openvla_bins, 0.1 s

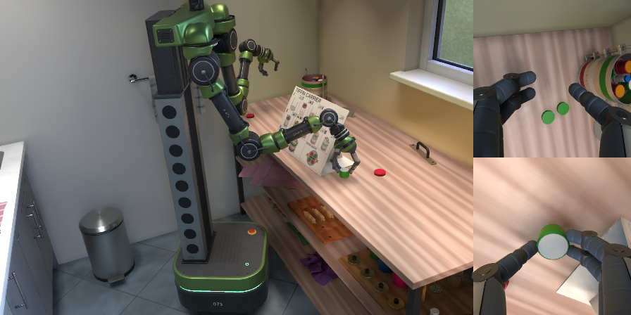R 451 50 1873, 9 89 45, -86 -16 49, 33, tips 0 -25 145, 12 24 147, -12 25 147. L 196 -502 2593, 32 55 77, 92 -36 -13, 41, tips 0 30 145, 12 -28 146, -12 -28 146. Base. Camera 1762, -9 -89 -45

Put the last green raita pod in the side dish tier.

121 113 124 127 124 126 36 128 128 128 128 128 128 128 128 128 128 128 128 128 128 128 83 128 128 128 128 128 128 128 128 128 128 128 128
